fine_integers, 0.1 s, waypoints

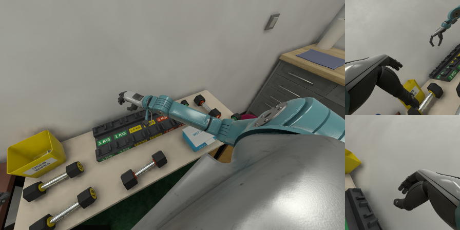R 584 -187 190, 63 24 -74, 70 25 67, 26, tips 15 26 124, 21 68 125, 4 67 125. L 422 259 186, 61 -43 -67, -55 38 -74, 96, tips 15 12 123, 21 -106 124, 4 -106 125. Base. Head -43 49. Camera 105 -56 621, 48 -45 -75, -68 -73 0
58403,-18736,19035,14931,21373,8354,2640,1502,2611,12426,2105,6762,12544,420,6740,12536,42163,25933,18634,-11856,22820,-10206,9600,1515,1193,12311,2122,-10562,12425,406,-10616,12530,0,0,0,-7512,8515

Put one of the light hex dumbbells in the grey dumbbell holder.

58347,-18645,19129,14993,21281,8288,2628,1519,2584,12434,2091,6755,12529,411,6786,12526,42124,26083,18623,-11859,22819,-10233,9600,1513,1192,12311,2123,-10561,12426,406,-10614,12531,-22,-2370,-62,-7581,8501
